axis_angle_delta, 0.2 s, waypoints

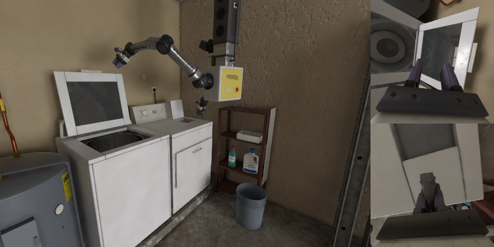R 487 -175 1100, 42 6 -91, 14 -99 0, 12. L 485 733 1598, 38 60 -70, 81 15 57, 42. Base. Camera -974 1187 1465, 76 -60 -24, -62 -78 0

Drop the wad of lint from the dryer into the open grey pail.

right position: -0.1 0.1 0.0; rotation: 0.22 -0.18 -0.96 0.1; gripper: 0.9
left position: 0.0 0.1 0.0; rotation: 0.99 0.11 -0.08 0.1
base: -5.6 -1.2 -0.3
